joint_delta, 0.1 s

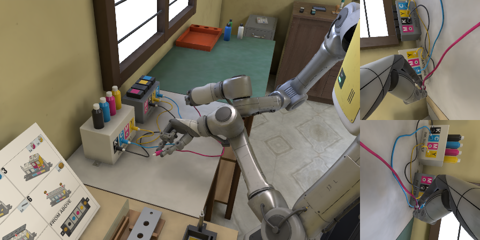R joints 13 21 -42 115 -31 -80 -4, 583 -214 86, 44 -69 -57, 84 54 -1, 0, tips 16 38 134, 17 62 136, 7 48 70, -11 45 61. L joints 25 22 -54 109 -24 -75 0, 623 102 86, 60 56 -57, -67 74 1, 1, tips 16 -38 135, 17 -61 136, 7 -48 68, -12 -47 60. Torso joints 754. Base. Camera 450 813 727, 14 -80 -58, -98 -20 4

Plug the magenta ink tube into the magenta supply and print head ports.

R552526495468599600457499t503527489i505473488m500501498r500501499 L551515491459582617461499t503473489i505526488m500500500r500500500 B500500500
